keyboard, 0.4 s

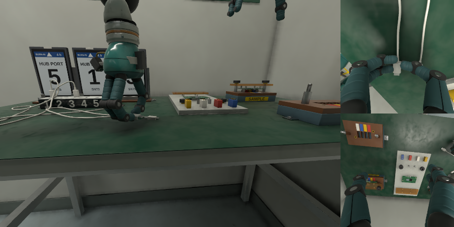R 231 -173 391, 0 100 0, -97 0 -24, 126, tips 0 -75 146, 12 74 147, -12 74 147. L -86 84 268, 2 100 -1, 36 0 93, 8, tips 0 14 129, 12 -7 130, -12 -14 130. Base. Camera 100, 0 26 97, 100 0 0

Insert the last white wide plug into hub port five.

L> r8 x8 thumb 0 -1 -1 index 0 1 0 middle 0 1 0
